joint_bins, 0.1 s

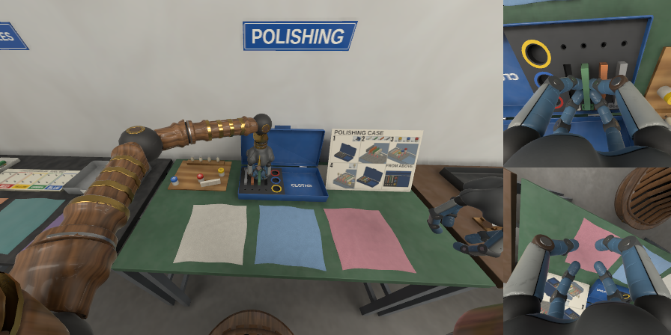R joints 107 90 -69 133 105 -105 -42, 359 -530 1079, 0 0 -100, 34 94 0, 50, tips 0 -35 179, 34 0 179, 0 34 179, -34 0 179. L joints 18 90 -95 84 90 -86 17, 734 -12 911, 0 1 -100, -67 74 0, 14, tips 0 16 178, 18 -4 178, 2 -18 177, -15 2 177. Torso joints 252. Base. Camera 120 0 1505, 75 3 -66, 4 -100 0

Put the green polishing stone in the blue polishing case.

128 128 128 128 128 128 128 65 128 128 128 128 128 128 128 128 128 128 128 128 128 128 128 128 128 128 128 0 128 128 128 128 128 128 128 128 128 128 128 128 128 128 128 128
